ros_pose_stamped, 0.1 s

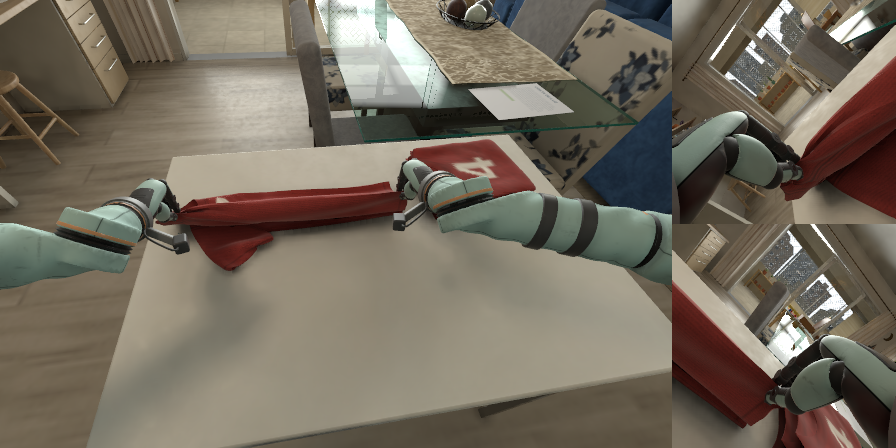R 599 -213 87, 40 1 -92, 92 2 40, 0, tips 13 29 105, 18 41 105, 3 42 106. L 592 218 87, 39 1 -92, -92 -1 -39, 0, tips 13 -29 105, 18 -42 105, 3 -42 106. Base. Head -8 38. Camera 191 -12 504, 63 -11 -77, -14 -99 3
right_pose: {position: {x: 0.5991, y: -0.2128, z: 0.0874}, orientation: {x: 0.685, y: 0.700, z: 0.144, w: 0.142}}
right_gripper: {position: 0.0000}
right_thumb: {thumb_x: 0.0126, thumb_y: 0.0290, thumb_z: 0.1050}
right_index: {index_x: 0.0176, index_y: 0.0411, index_z: 0.1052}
right_middle: {middle_x: 0.0029, middle_y: 0.0416, middle_z: 0.1056}
left_pose: {position: {x: 0.5918, y: 0.2183, z: 0.0874}, orientation: {x: -0.697, y: 0.688, z: -0.139, w: 0.146}}
left_gripper: {position: 0.0000}
left_thumb: {thumb_x: 0.0127, thumb_y: -0.0295, thumb_z: 0.1052}
left_index: {index_x: 0.0183, index_y: -0.0417, index_z: 0.1054}
left_middle: {middle_x: 0.0034, middle_y: -0.0417, middle_z: 0.1060}
base: {forward: 0.0000, left: 0.0000, turn_left: 0.000}
head: {pan: -0.139, tilt: 0.665}

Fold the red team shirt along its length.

right_pose: {position: {x: 0.5892, y: -0.2133, z: 0.0769}, orientation: {x: 0.684, y: 0.698, z: 0.152, w: 0.146}}
right_thumb: {thumb_x: 0.0194, thumb_y: 0.0729, thumb_z: 0.0765}
right_index: {index_x: 0.0145, index_y: 0.0138, index_z: 0.0877}
right_middle: {middle_x: 0.0051, middle_y: 0.0259, middle_z: 0.0956}
left_pose: {position: {x: 0.5818, y: 0.2177, z: 0.0768}, orientation: {x: -0.697, y: 0.687, z: -0.142, w: 0.148}}
left_thumb: {thumb_x: 0.0195, thumb_y: -0.0736, thumb_z: 0.0771}
left_index: {index_x: 0.0135, index_y: -0.0131, index_z: 0.0872}
left_middle: {middle_x: 0.0053, middle_y: -0.0257, middle_z: 0.0956}
base: {forward: 0.0001, left: -0.0001, turn_left: 0.000}
